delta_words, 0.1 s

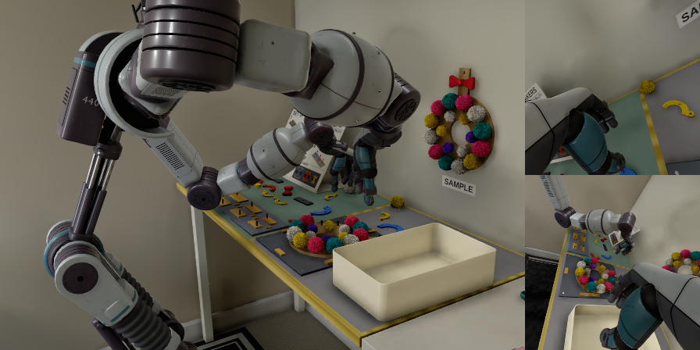R 212 360 1027, 0 100 0, 6 0 100, 49, tips 21 23 153, 33 93 154, 9 93 154. L 241 523 1585, -6 99 13, -70 6 -71, 50, tips 21 -23 154, 33 -94 155, 9 -94 155. Base. Camera 620, -1 29 96, 100 5 0

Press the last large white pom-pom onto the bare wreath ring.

R right 0 tipaway 0 close 1t501500500i500499500m500499500 L right 16 away 52 tipnear 2 cw 1 tipright 1 open 1t500500500i500500500m500500500 B500500500
